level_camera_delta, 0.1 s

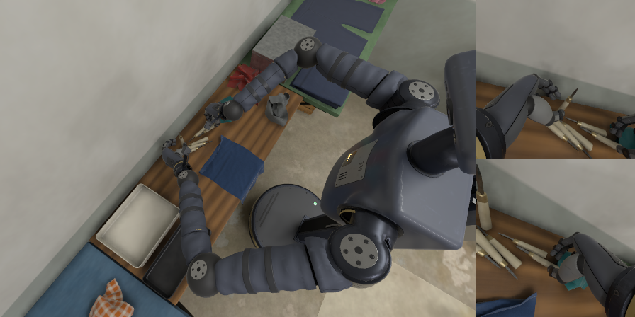R -57 837 517, -1 100 -1, -65 0 76, 22, tips 15 30 123, 24 67 125, 6 67 125, -10 40 65, -21 39 59. L -193 808 390, 16 57 80, 98 0 -20, 28, tips 15 -25 125, 24 -68 126, 7 -68 125, -10 -40 66, -21 -39 60. Base. Camera 876, 6 92 38, 100 -7 0

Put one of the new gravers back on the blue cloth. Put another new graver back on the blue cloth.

R499504500501500500499t500497501i500499500m500500501r500500501l500500501 L501502505t500499500i500500500m500500500r500500500l500500500 B500500500
